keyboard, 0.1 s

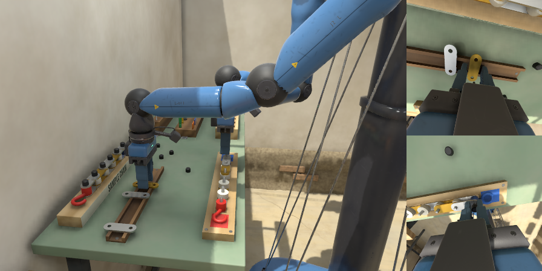R 72 381 865, 0 100 0, 13 0 99, 15. L -160 422 736, 0 100 0, 13 0 99, 33. Base. Camera 452, 0 36 93, 100 -1 0

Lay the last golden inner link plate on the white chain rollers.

R> f3 z15 L> d1 f1 s1 x33
